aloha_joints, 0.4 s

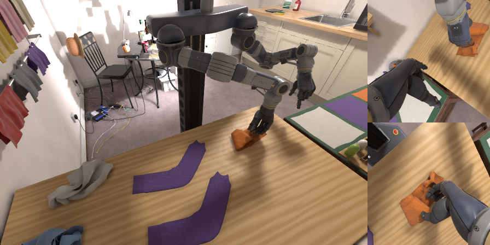R joints -17 95 -118 63 103 -77 -25, 428 55 839, 14 -72 -68, -13 67 -73, 45, tips 15 17 124, 21 77 125, 4 77 125, -13 77 122, -28 79 109. L joints 85 57 -68 110 75 -83 -18, 424 320 924, 0 0 -100, -85 52 0, 70, tips 15 12 123, 15 -103 125, 6 -43 74, -10 -40 66, -22 -39 60. Torso joints 530. Base. Camera 836 -507 1449, -67 31 -67, 44 90 -3
[1.490, 0.995, -1.195, 1.923, 1.303, -1.451, -0.312, 0.73, 0.015, 0.012, 0.123, 0.015, -0.103, 0.125, 0.006, -0.043, 0.074, -0.010, -0.040, 0.066, -0.022, -0.039, 0.060, -0.292, 1.652, -2.062, 1.093, 1.803, -1.339, -0.434, 0.47, 0.015, 0.017, 0.124, 0.021, 0.077, 0.125, 0.004, 0.077, 0.125, -0.013, 0.077, 0.122, -0.028, 0.079, 0.109, 0.530, 0.000, 0.000, 0.000]

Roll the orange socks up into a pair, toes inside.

[1.491, 0.996, -1.194, 1.923, 1.304, -1.451, -0.313, 0.73, 0.015, 0.012, 0.123, 0.015, -0.106, 0.124, 0.006, -0.043, 0.074, -0.010, -0.040, 0.066, -0.021, -0.039, 0.060, -0.066, 1.682, -1.945, 1.279, 1.832, -1.176, -0.479, 0.56, 0.015, 0.012, 0.124, 0.021, 0.081, 0.125, 0.004, 0.081, 0.125, -0.013, 0.082, 0.122, -0.028, 0.083, 0.109, 0.529, 0.000, 0.000, 0.000]
